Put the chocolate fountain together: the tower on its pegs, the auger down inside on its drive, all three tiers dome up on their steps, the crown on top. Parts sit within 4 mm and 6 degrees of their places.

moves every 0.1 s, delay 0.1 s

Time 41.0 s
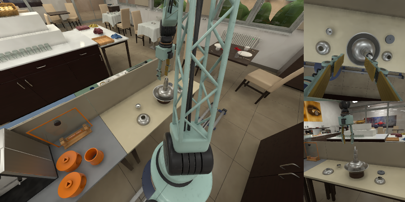C549 R523628434501600501572499569076e527456354

R470531464
R471532464
R472534465
R472535465
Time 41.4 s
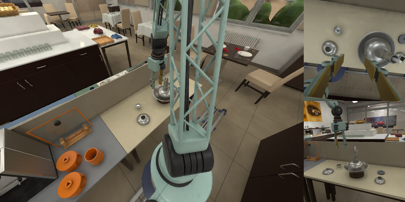C549 R510641418501600501572498569076e519457355

R473536466
R474537467
R474539468
R475539469
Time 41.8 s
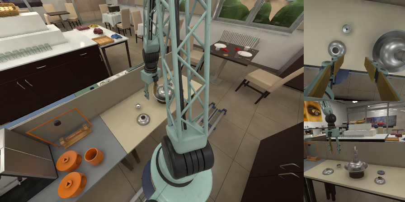C549 R499656404501600501572498569076e509462362

R476540469
R476542471
R477543473
R480544475
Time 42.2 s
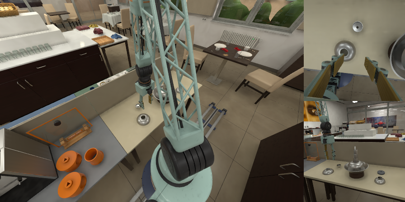C549 R488674391501600500572499569076e494473373

R484542479
R487534486
R494524492
R499512497
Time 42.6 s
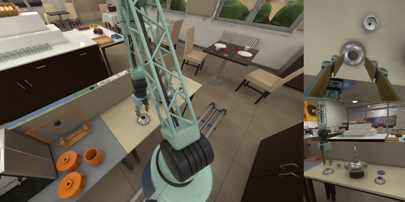C549 R481691382501600500572499569076e479488384

hold
hold
hold
hold
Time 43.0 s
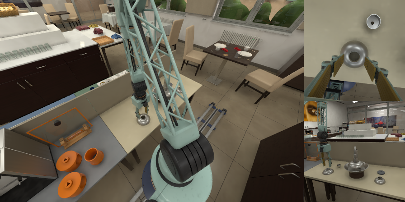C549 R480694381500600500572500569076e477491387

hold
hold
hold
R500501500
hold
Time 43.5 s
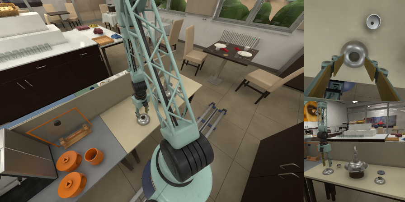C549 R480694381500600500572500569076e478492387

hold
hold
R500512500
R500523500
